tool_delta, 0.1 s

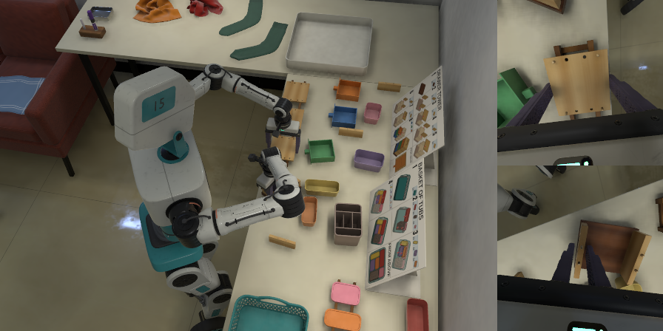R -13 1621 1005, 0 100 0, 65 0 76, 24. L 38 1644 1255, 0 100 0, -97 -1 23, 111. Base. Camera 2470, -6 81 58, 100 7 0

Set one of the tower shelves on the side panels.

R498500478500500500500 L500500480500500500487 B500500500
